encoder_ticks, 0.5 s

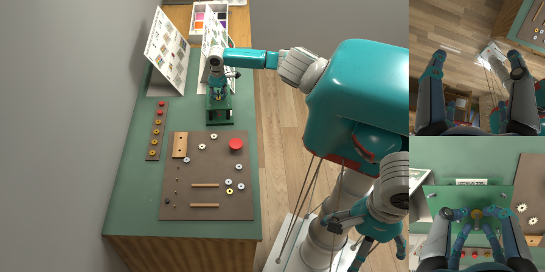R joints -53 18 66 94 54 -90 -57, -174 -647 128, -1 0 -100, 97 -26 -1, 32, tips 0 -23 123, 23 0 123, 0 23 123, -23 0 123. L joints 106 25 -65 79 -74 102 -11, 418 -7 507, 0 0 -100, 0 -100 0, 126, tips 0 73 123, 73 0 123, 0 -73 123, -73 0 123. Torso joints 663. Base. Camera 782 -120 1165, -53 -35 -77, -48 87 -6
1446,2247,2797,3117,2666,1020,1399,32,0,-23,123,23,0,123,0,23,123,-23,0,123,3251,2335,1308,2949,1202,3209,1923,126,0,73,123,73,0,123,0,-73,123,-73,0,123,663,0,0,2048

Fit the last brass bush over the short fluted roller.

1419,2280,2827,3239,2717,922,1504,33,0,-23,124,23,0,123,0,23,124,-23,0,123,3251,2334,1307,2947,1202,3209,1922,126,0,73,123,73,0,123,0,-73,123,-73,0,123,663,0,0,2048
